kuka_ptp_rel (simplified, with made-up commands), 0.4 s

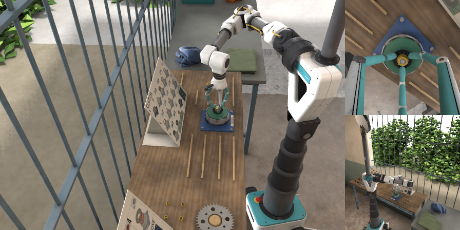R joints 44 82 -59 131 -105 82 -36, 295 -300 98, 0 0 -100, -10 -100 0, 35, tips 0 -24 199, 20 12 199, -20 12 199. Torso joints 462. Base. Camera 683 931 1257, -9 -72 -68, -98 17 -5

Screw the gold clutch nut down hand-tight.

PTP_REL {A1 4.58, A2 0.36, A3 -4.63, A4 0.08, A5 0.40, A6 -0.42, A7 -46.17}
GRIP(34.8)
